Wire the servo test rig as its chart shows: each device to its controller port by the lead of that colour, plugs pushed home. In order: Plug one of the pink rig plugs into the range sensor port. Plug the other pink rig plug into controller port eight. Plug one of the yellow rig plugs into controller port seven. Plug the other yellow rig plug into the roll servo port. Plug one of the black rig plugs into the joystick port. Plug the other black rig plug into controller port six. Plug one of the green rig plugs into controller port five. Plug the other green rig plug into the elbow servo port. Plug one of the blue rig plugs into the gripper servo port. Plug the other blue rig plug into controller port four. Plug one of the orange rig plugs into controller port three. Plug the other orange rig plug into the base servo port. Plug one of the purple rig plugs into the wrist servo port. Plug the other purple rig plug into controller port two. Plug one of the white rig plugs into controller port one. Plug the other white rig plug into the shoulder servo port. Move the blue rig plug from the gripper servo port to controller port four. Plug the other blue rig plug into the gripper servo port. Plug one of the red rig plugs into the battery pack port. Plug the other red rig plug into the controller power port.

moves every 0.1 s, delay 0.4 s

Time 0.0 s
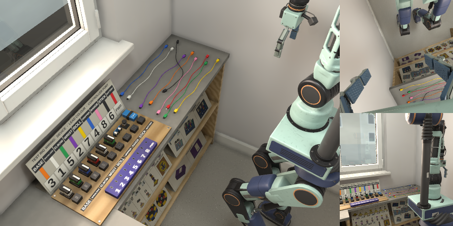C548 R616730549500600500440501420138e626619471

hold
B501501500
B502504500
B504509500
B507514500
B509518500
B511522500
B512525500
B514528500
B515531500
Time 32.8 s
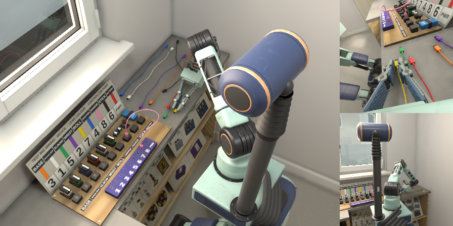C548 R507792523454550426415500553011e527698510

R498490498503500498500
R496480494506500496500
R493472490509500493500
R490462483513499489500
R487456478517498485500
R484452473520497482500
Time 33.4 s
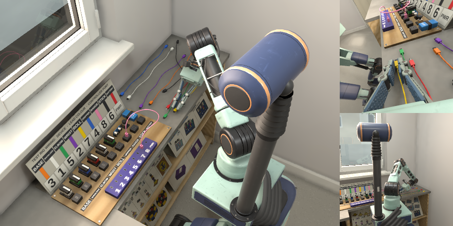C548 R507789523455553428415500553011e526695508

R482452469522497480500
R480459465522496479500
R479468462522496480500
R476481459522495480500
R473490454523495481500
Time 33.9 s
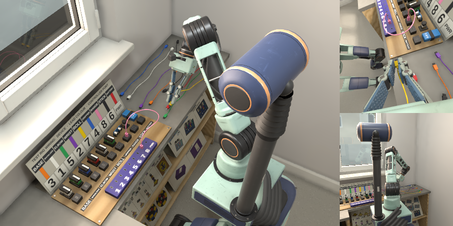C548 R500767512473582449415505553011e521665478

R470496450524495482500
R469499449524494483500
R469503451524495485500
R468507451524496488500e470509469
R472515457521497493500
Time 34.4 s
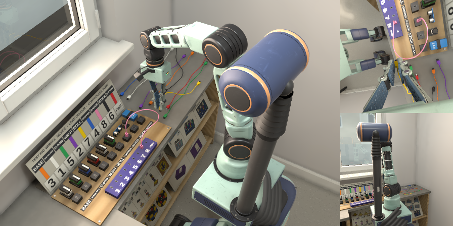C548 R486754489510599489415514550011e534647441

R477522466517498498500
R484530475512499502500
R489534482508499505500
R493534490504500505500
R495530493502500504500
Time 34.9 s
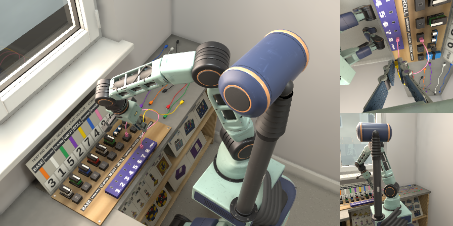C548 R470758463531590532414512549011e524650426

R497522495
R498513496
R499507499
hold
hold
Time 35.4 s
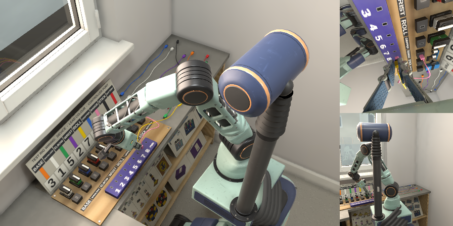C548 R465775456525587543413501549011e513656415

R500499500
hold
hold
R499504498501500501500
R498507496502500502500
R499507497
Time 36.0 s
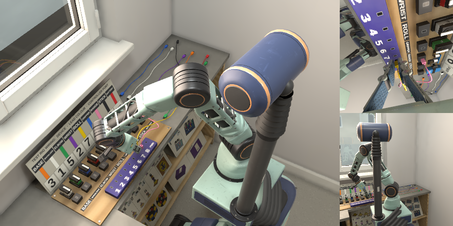C548 R464778455525587543413501549011e512657414

R500506499
R500507500
R500508500
hold
hold
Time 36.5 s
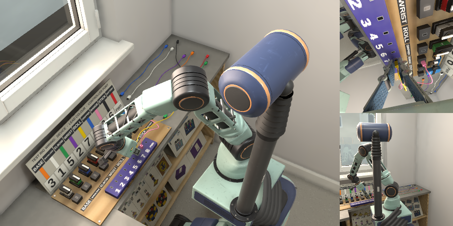C548 R464780454523587544413498549011e511658413

hold
R500506500
R500508500
hold
R500504500
hold
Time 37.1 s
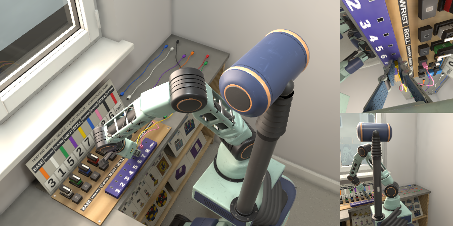C548 R464782454524586545413498549011e509659412

hold
R500502500
R500501500499500500510
R500500500499500500509
hold
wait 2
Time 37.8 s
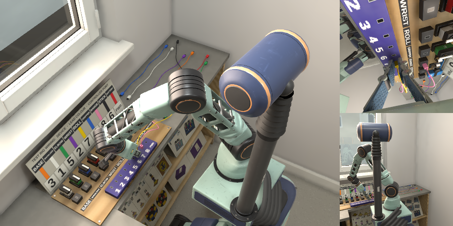C548 R464783454524586545413498549011e509660412

R500495500
R500488500
R500477501500499499500
R501467503500497498509
R504458507499491494500
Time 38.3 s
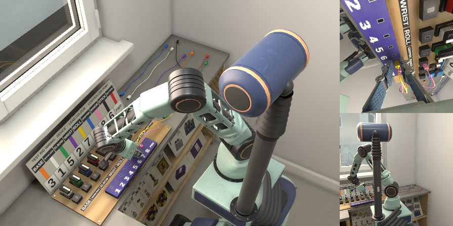C548 R464783454524587544413499549020e509660412

R508453513498485489500
R511458520496478484500
R515466526494473479500
R518478530492471476500
R519489532492470474500
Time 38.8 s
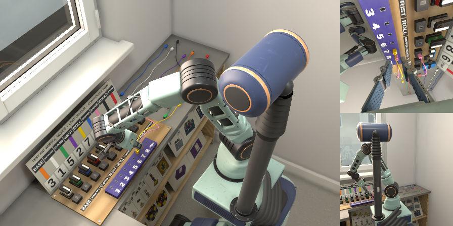C548 R465768456524586545410503543029e517654416

R519496533491470474500
R519499532491471474500
R520500533491471474500
R519500533491470474500
R519499533490471474500
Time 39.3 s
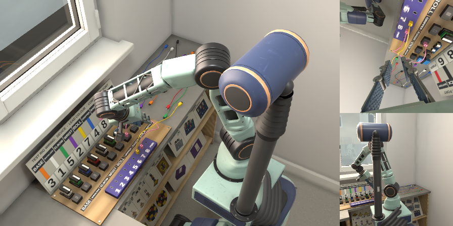C548 R473753470533581548409540494029e525650425

R519500533490471474500
R518502532490471475500
R518505531490472474500
R518511531489473473500
R517517529488475472500
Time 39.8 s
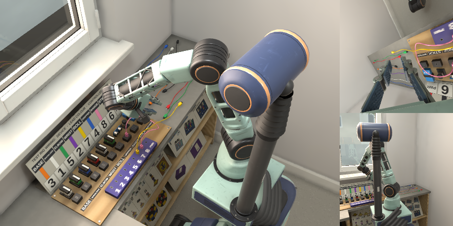C548 R484752488542572555454569444029e523650429

R517522529487476471500
R517526529487478471500
R517529529487478471500e467518509
R516530527488479473500
R514532524490482477500
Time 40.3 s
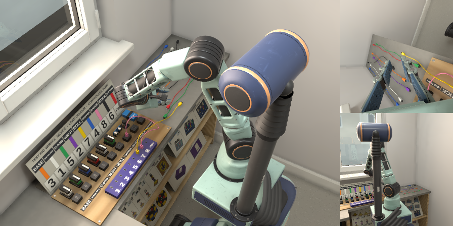C548 R494757505546563563524559423029e519651434

R512534520492486481500
R508532514494490488500
R505529510496494493500
R503521506498497496500
R501514503
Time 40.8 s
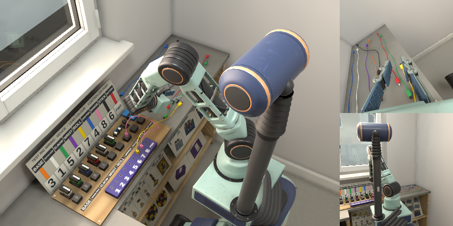C548 R503773520551553568573516434029e502662440

R501506501500499500500
hold
hold
hold
R500501501499500500490
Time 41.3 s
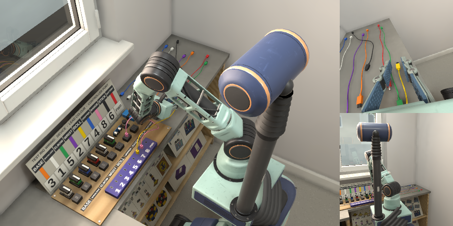C548 R506786525551550570581500441029e491672444

R501503502
R501505502
R500505501
R500505500
R500506500
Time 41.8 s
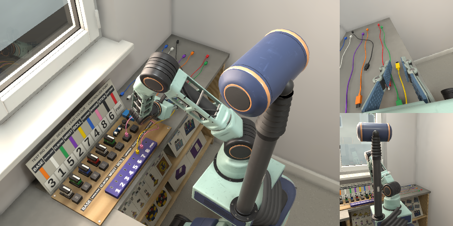C548 R506787526551550570581500442027e491672444

R500506500
R500505501
R501505502
R502505502
R500500500
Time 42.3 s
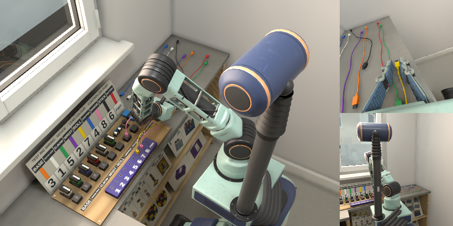C548 R506790526551550570581500441019e489674444

hold
hold
hold
hold
hold
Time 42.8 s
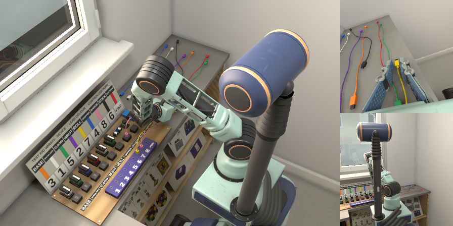C548 R506791527551550570581500441019e488676445

R500500500500500500481
hold
hold
hold
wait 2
R500496499501502502500
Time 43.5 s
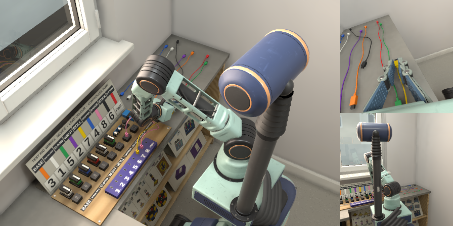C548 R506791527551550570581500442012e488676445

R499491498503504505500
R496483496505507510500
R494477493507510515500
R491473489509514519500
R487473486511518522500
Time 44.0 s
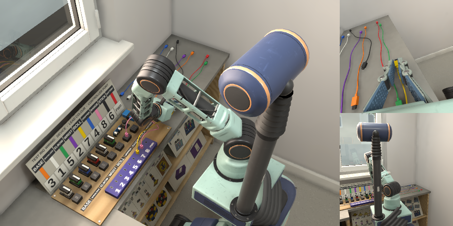C548 R506790526551551570580502440011e488675445

R483477483511520523500
R483480482511520523500
R482481481511520523500
R481481480511520524500
R481481480510520524500
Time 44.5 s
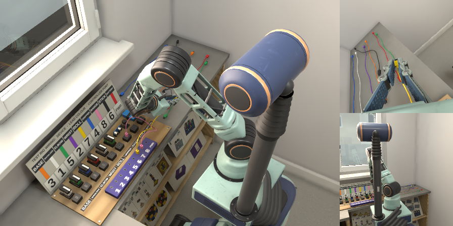C548 R501777521549557566556537426011e499664440

R482481480510520523500
R482482481510520523500
R481482480511520523500
R479484478511521523500
R478488476510522522500
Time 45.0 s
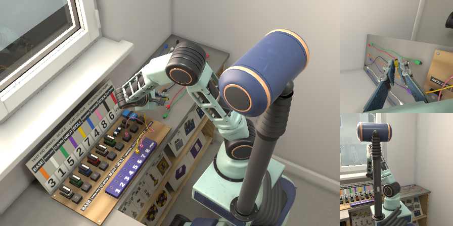C548 R491766510545566560503566425011e509657435

R475491473508523521500
R472495470507524520500
R471499468507525520500
R470500466507526520500
R470500466507526520500
